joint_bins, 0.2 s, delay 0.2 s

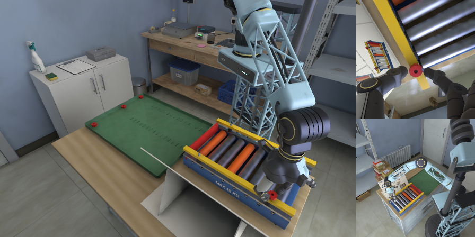R joints -40 58 35 79 -33 55 -98, 440 693 137, -4 0 -100, -100 1 4, 33, tips 0 -29 176, 30 124 157, 0 27 178, -30 124 157. Torso joints 626. Base. Camera 860 931 715, -30 -74 -60, -93 38 0

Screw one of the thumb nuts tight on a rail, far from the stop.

132 133 140 126 114 136 66 56 128 128 128 128 128 128 128 128 128 128 128 128 128 128 128 128
